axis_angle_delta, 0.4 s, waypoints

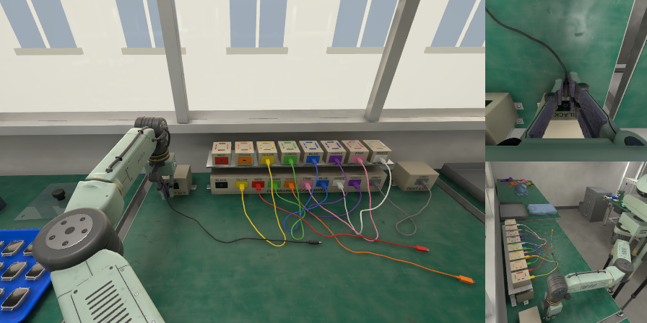R 758 418 59, 6 2 -100, -27 96 1, 9. Base. Camera 243 22 567, 82 21 -54, 25 -97 0

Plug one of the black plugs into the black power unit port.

position: 0.6 0.0 0.0; rotation: -0.92 -0.39 0.06 0.5; gripper: 0.0
base: 0.0 0.0 0.0
